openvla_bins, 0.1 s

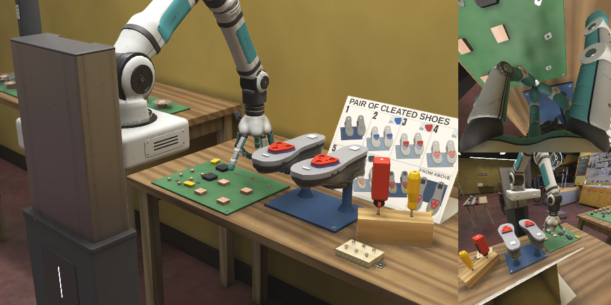R 80 22 1994, 2 94 35, 91 13 -39, 10, tips 0 -13 132, 104 -34 136, 8 11 132, -7 10 132, -104 -34 137. Base. Camera 809, -2 -94 -35

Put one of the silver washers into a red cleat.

133 116 114 128 136 131 13 128 128 128 128 128 128 128 128 128 128 128 128 128 128 128 128 128 128
